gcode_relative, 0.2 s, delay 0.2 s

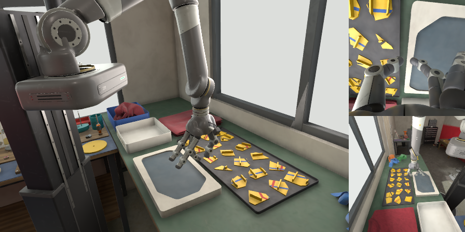R 409 187 92, 0 0 -100, -81 -59 0, 16, tips 0 -20 176, 30 122 160, 0 18 178, -30 120 161. Base. Camera 470 -571 560, -20 91 -36, 98 18 -8

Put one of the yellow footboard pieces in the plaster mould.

G91 G1 X18.5 Y53.9 Z0.4 A0.0 B0.1 C0.9 S13.7
M100 (ring) 0.0 -1.1 0.9
